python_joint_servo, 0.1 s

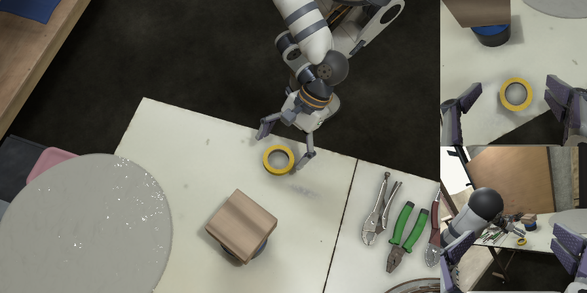R joints 144 59 96 144 63 17 74, 325 27 340, 30 95 -7, 90 -31 -30, 120. L joints 152 -18 -67 126 -71 61 -95, 426 443 86, 54 19 -82, 34 -94 0, 104. Torso joints 319. Camera 630 749 921, -9 -41 -91, -91 41 -10
right.servo_j([2.512, 1.033, 1.677, 2.506, 1.103, 0.297, 1.283])
right.gripper.move(0.120)
left.servo_j([2.657, -0.322, -1.164, 2.201, -1.241, 1.070, -1.666])
left.gripper.move(0.104)
torso.move(0.319)

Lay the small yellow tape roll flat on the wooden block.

right.servo_j([2.512, 1.033, 1.678, 2.506, 1.102, 0.298, 1.284])
left.servo_j([2.633, -0.328, -1.132, 2.262, -1.169, 1.086, -1.744])
